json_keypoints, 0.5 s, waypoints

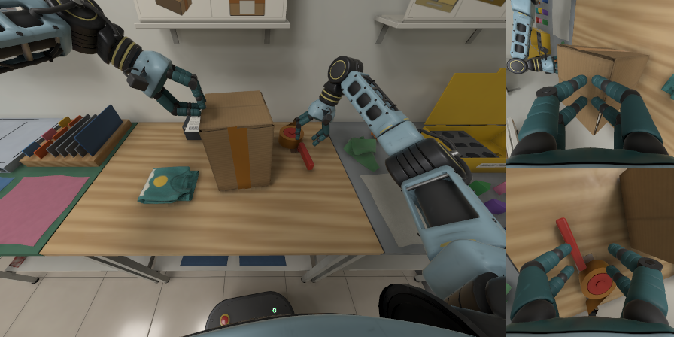R 589 -280 125, -3 27 -96, 34 91 25, 50, tips 19 -33 131, 19 33 131, -19 33 131, -19 -33 131. L 532 61 306, -3 -71 -70, -11 70 -71, 5, tips 19 10 131, 19 -11 131, -19 -11 132, -19 10 131. Base. Head -9 49. Camera 132 -12 514, 65 -10 -75, -15 -99 0
{"right": {"points": [592.2, -312.2, 240.1, 577.2, -311.4, 116.0, 600.6, -248.0, 133.2], "thumb": [18.6, -32.9, 131.5], "index": [18.6, 32.9, 130.9], "middle": [-18.6, 33.1, 130.9], "ring": [-18.6, -32.7, 131.2]}, "left": {"points": [535.2, 146.3, 389.8, 530.6, 69.3, 297.0, 533.3, 52.0, 314.6], "thumb": [18.5, 10.0, 131.0], "index": [18.6, -10.9, 131.1], "middle": [-18.6, -10.8, 131.6], "ring": [-18.6, 10.3, 131.0]}, "base": [0.0, 0.0, 0.000], "head": [-0.151, 0.851]}

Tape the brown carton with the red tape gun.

{"right": {"points": [604.0, -300.9, 204.5, 605.3, -331.4, 83.3, 608.9, -261.8, 85.9], "thumb": [18.6, -32.6, 131.4], "index": [18.6, 32.4, 131.5], "middle": [-18.6, 32.6, 131.4], "ring": [-18.6, -32.8, 131.1]}, "left": {"points": [534.8, 117.5, 391.0, 532.3, 45.8, 294.0, 532.0, 27.4, 310.7], "thumb": [18.5, 10.2, 131.0], "index": [18.6, -10.6, 131.0], "middle": [-18.6, -11.0, 131.5], "ring": [-18.6, 10.3, 131.4]}, "base": [-0.2, 0.0, -0.001]}
